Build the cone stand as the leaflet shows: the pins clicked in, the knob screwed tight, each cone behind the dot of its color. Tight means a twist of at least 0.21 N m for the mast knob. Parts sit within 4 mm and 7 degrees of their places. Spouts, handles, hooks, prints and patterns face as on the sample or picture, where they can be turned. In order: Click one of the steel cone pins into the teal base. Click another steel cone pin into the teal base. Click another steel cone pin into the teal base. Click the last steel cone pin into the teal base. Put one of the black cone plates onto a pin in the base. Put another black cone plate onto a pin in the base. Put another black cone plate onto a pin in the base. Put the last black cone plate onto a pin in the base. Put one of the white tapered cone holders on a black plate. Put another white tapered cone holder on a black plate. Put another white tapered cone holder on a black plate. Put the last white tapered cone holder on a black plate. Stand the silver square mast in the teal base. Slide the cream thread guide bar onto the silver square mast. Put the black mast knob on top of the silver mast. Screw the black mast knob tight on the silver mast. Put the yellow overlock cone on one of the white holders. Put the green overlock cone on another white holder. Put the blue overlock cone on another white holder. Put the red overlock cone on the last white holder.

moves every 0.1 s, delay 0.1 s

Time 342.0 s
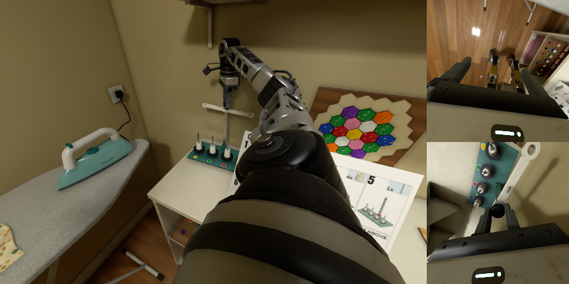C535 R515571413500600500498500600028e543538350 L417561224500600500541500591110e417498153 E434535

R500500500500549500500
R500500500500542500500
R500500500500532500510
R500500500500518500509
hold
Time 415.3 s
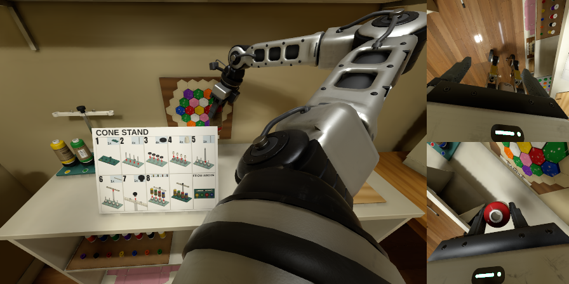C536 R501569389465591523554500584047e572509326 L417561224500600500541500591110e417498152 E434535

R500499499 B566504559
B564503557
L500500499 B560503554
B555503549
B550502544
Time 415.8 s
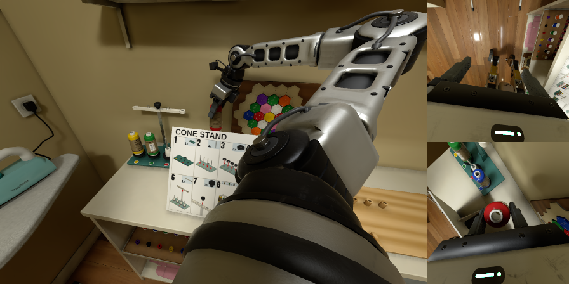C536 R502569388465591522553500585047e568509328 L417562224500600500541500591110e416498152 E434535

B543501538
B535501532
R502499500 B527501524
R503499499 B519501516
R503499499500501501500 L501500501 B509500508
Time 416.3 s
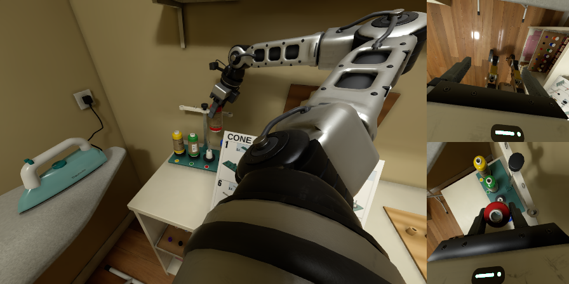C535 R502569389465591522553499585047e571509327 L418562224500600500541500591110e417498152 E434535

hold
L502499500
R501500500
hold
hold
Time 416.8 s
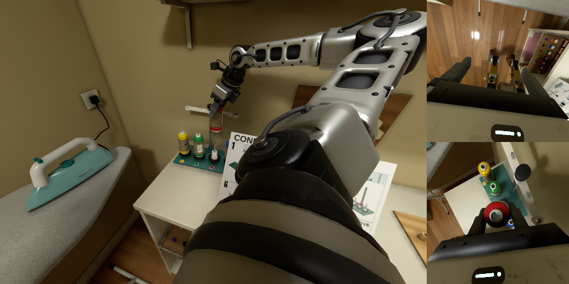C535 R502569389464591523554500584047e572509326 L417562225500600500541500591110e417498153 E434535

hold
R500501500
R499509502
R498519505
R497527507
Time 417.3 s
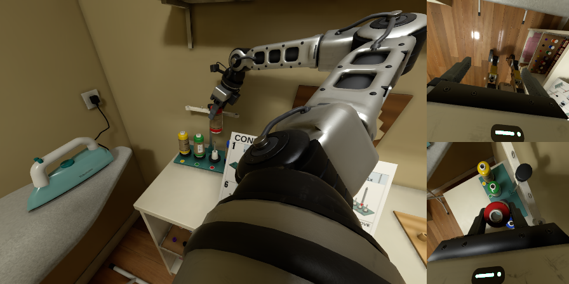C535 R502573390464591523554500584047e572510327 L417562225500600500541500591110e417498153 E434535

R497530507
R498525504
R499517501
R500513500
R500514499
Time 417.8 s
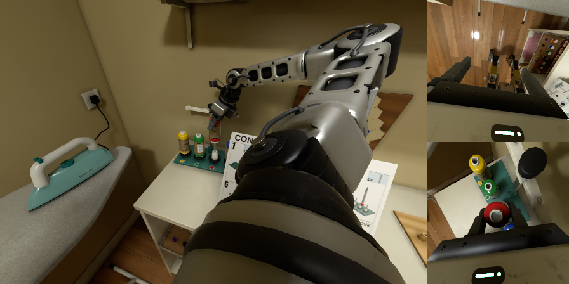C535 R500585392464591523554500584047e569513331 L417562224500600500541500591110e417498153 E434535

R500516500
R500520500
R500527500
R500533500
R500532500
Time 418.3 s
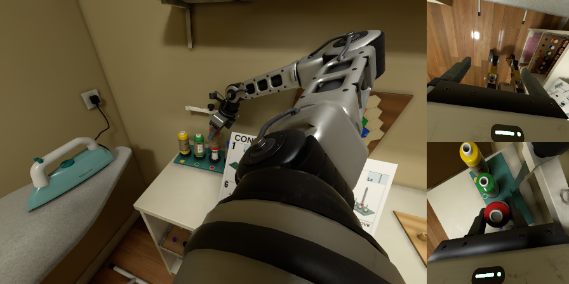C535 R500599392464591523554500584047e566516335 L417562224500600500541500591110e417498153 E434535

R501528500
R501520500
R500512500
R500505500
hold
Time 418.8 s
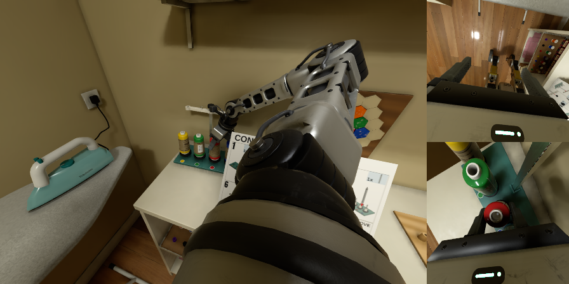C535 R501609392464591523554500584047e564519338 L417562224500600500541500591110e417498153 E434535

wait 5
R501500500500500500510
hold
hold
hold
R500495500
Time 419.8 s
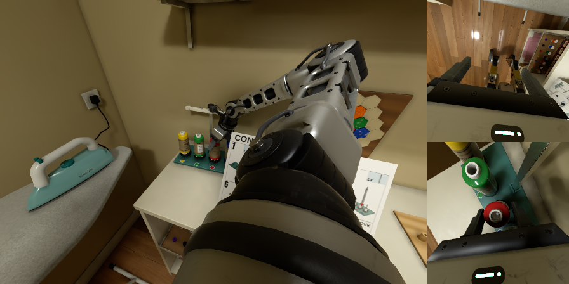C535 R501609392464591523554500584057e564519338 L417562225500600500541500591110e417498153 E434535

R500487500
R499475500
R500463499e510491489
R500455499e512491487
R500451500
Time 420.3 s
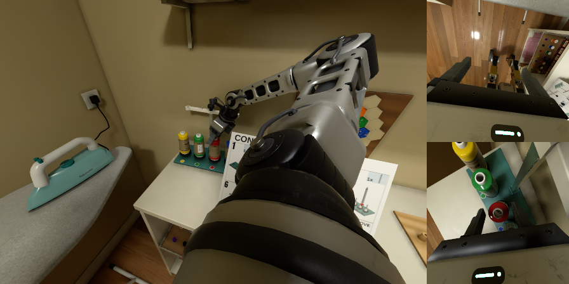C535 R501596392464591523554500584057e568515333 L417562224500600500541500591110e417498153 E434535

R498452495
R495455486
R491460476
R488466467
R487474464
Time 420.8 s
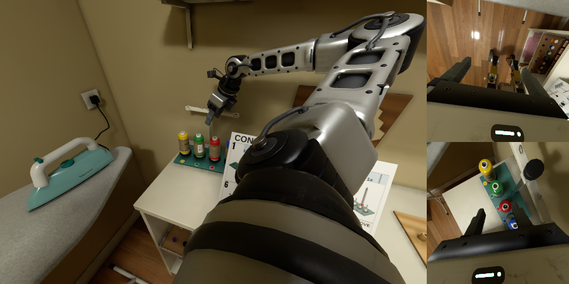C535 R499573386464591523554500584057e571509326 L417562224500600500541500591110e417498153 E434535

R488480466
R490485473
R493490481
R495494489
hold
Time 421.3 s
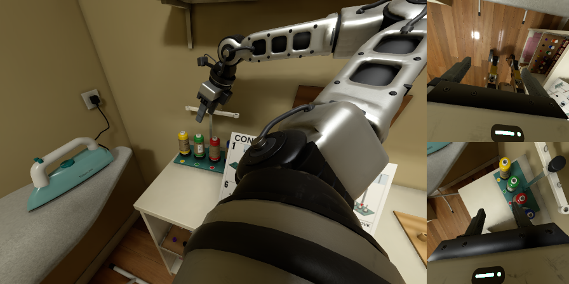C535 R493562369465591523554500584057e574502319 L417562225500600500541500591110e417498153 E434535

hold
hold
R500500500
hold
hold
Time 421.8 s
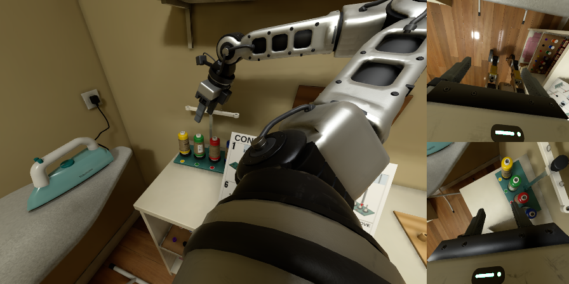C535 R492562368464591523554500584057e574502319 L417562225500600500541500591110e417498153 E434535

hold
hold
hold
hold
hold
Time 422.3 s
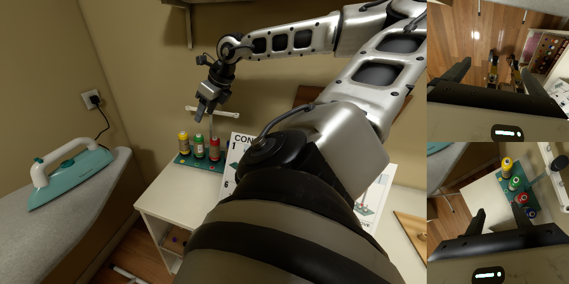C535 R492562368464591523554500584057e574502319 L417562224500600500541500591110e417498153 E434535

done
